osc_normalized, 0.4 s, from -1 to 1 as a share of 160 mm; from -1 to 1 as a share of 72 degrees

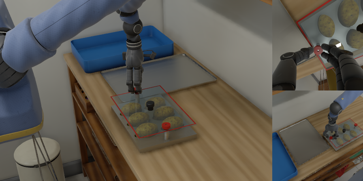R 573 -29 92, 0 0 -100, -52 -85 0, 22, tips 0 -24 176, 15 20 177, -15 22 178. Base. Camera 68 -1606 958, 27 84 -47, 94 -33 -6

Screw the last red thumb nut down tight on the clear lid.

[0.001, -0.009, -0.001, 0.002, 0.000, -0.565, 0.90, 0.000, 0.000, 0.000, 0.000, 0.000, 0.000, 0.000, 0.000, 0.000, 0.000, 0.000, 0.000]
